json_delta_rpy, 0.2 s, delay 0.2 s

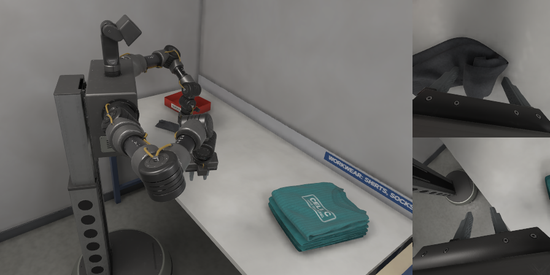R 330 -340 271, 1 34 -94, 100 -5 0, 39. L 410 367 20, -3 9 -100, 29 -95 -10, 97. Base. Camera 99 -1268 1046, 22 82 -53, 97 -23 6

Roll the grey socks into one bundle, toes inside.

{"left": {"position": {"x": 0.8, "y": -1.1, "z": 0.0}, "rotation": {"roll": 0.5, "pitch": 0.2, "yaw": 0.0}, "grip": 0.78}}
